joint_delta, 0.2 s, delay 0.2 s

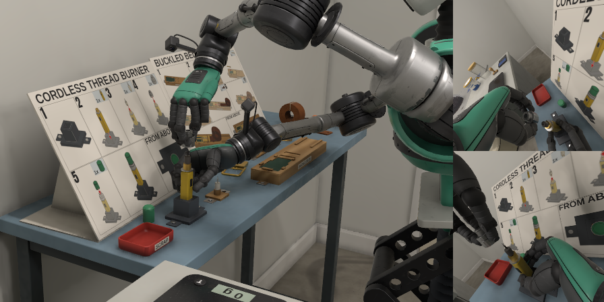R joints 56 29 -70 102 -158 29 -71, 523 125 65, 2 90 -44, 100 -3 -1, 20, tips 16 29 124, 24 65 125, 6 64 125, -10 43 56, -22 42 51. L joints 129 20 -121 89 98 -103 137, 518 144 173, -4 1 -100, -16 -99 0, 19, tips 15 -30 124, 24 -64 124, 6 -64 125, -10 -43 56, -22 -42 51. Torso joints 239. Camera 93 1262 530, 28 -91 -31, -95 -31 3

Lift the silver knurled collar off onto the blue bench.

R595579449554617522427510t499494500i500504500m500505500r500498507l500498504 L578738464807278706180485t502482494i498509497m500510496r500500500l500500500
